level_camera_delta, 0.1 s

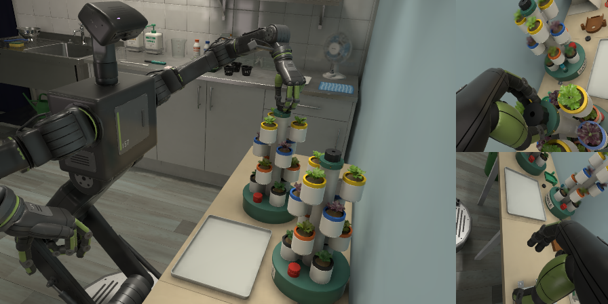R -291 472 487, 0 100 -1, 77 1 64, 66, tips 15 6 124, 24 87 126, 6 87 126, -10 40 66, -22 39 60. L 195 340 1053, -2 100 1, -46 -2 89, 29, tips 16 -23 124, 24 -67 126, 6 -68 125, -10 -43 56, -22 -41 51. Base. Camera 734, 2 44 90, 100 -6 0

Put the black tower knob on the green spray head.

R500500500500500500499t500500500i500500500m500500500r500500500l500500500 L500501500500551500485t503467488i498517495m499515494r500500500l501501500 B500500500
